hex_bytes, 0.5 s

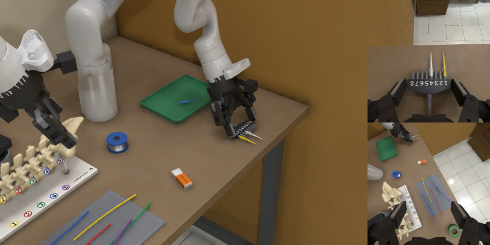R -226 534 750, 38 87 30, 43 12 -89, 85. L 129 821 1135, 38 87 -32, -65 0 -76, 85. Camera 1640, -2 58 81, 100 3 0

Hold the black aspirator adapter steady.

80080080080080080000480180080080080080077F
